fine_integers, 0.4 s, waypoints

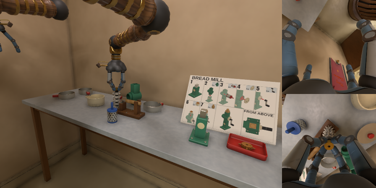R 712 84 166, 0 0 -100, 100 -1 0, 23, tips 0 -21 179, 21 0 179, 0 22 179, -22 0 179. L 279 678 388, 0 0 -100, 0 -100 0, 195, tips 0 110 179, 110 0 179, 0 -110 179, -110 0 179. Camera 77 -555 365, 79 55 -26, 58 -82 3
71215,8398,16572,22275,22145,11,2336,0,-2103,17950,2150,-5,17861,-12,2193,17930,-2178,12,17856,27889,67778,38849,31413,-5,-37,19540,0,10968,17887,10967,-1,17887,-4,-10981,17880,-10983,0,17879

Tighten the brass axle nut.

71172,8349,16574,28930,12220,-30,883,0,-943,17381,699,0,17097,-132,502,17038,-725,-19,17066,27919,67759,38871,31424,-7,-21,19540,0,10968,17886,10967,-1,17887,-4,-10981,17880,-10983,0,17879
